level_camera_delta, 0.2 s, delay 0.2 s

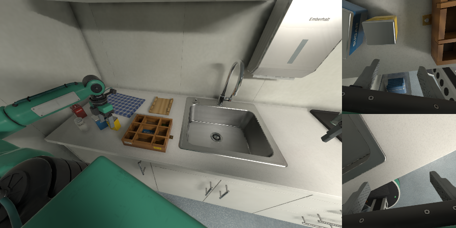R 611 342 214, 0 100 0, 87 0 -49, 110. L -340 442 416, -6 99 -11, 86 0 -51, 70. Base. Camera 559, 0 68 74, 100 0 0

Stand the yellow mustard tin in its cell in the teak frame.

R500500500500500500500 L494498525504560496500 B500500500
